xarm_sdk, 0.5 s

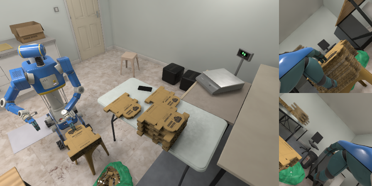R 485 -291 693, 64 9 -77, 76 10 64, 75, tips 15 2 125, 21 92 125, 4 91 125. L 513 -25 480, 60 0 -80, -80 0 -60, 75, tips 15 -2 125, 21 -92 125, 4 -93 125. Base. Camera 1778 -194 1832, -58 53 -63, 67 74 0
right.set_servo_cartesian([484.6, -291.2, 693.1, 139.9, 0.0, 97.6])
right.set_gripper_position(662)
right.move_thumb(15.1, 1.9, 124.6)
right.move_index(21.1, 91.8, 125.1)
right.move_middle(4.1, 91.5, 125.3)
left.set_servo_cartesian([512.5, -24.6, 479.6, -142.8, -0.1, -89.8])
left.set_gripper_position(665)
left.move_thumb(15.2, -2.2, 124.6)
left.move_index(21.1, -92.1, 125.4)
left.move_middle(4.2, -92.5, 125.3)
base.move(0.0, 0.0, 0.0)

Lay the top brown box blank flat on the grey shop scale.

right.set_servo_cartesian([484.8, -291.1, 693.0, 139.9, 0.0, 97.6])
right.set_gripper_position(658)
right.move_thumb(15.2, 2.2, 123.8)
right.move_index(21.1, 91.9, 125.1)
right.move_middle(4.1, 91.2, 125.4)
left.set_servo_cartesian([486.3, -24.7, 479.3, -143.0, 0.0, -89.8])
left.set_gripper_position(660)
left.move_thumb(15.4, -2.1, 124.5)
left.move_index(21.1, -91.8, 125.6)
left.move_middle(4.1, -91.2, 125.3)
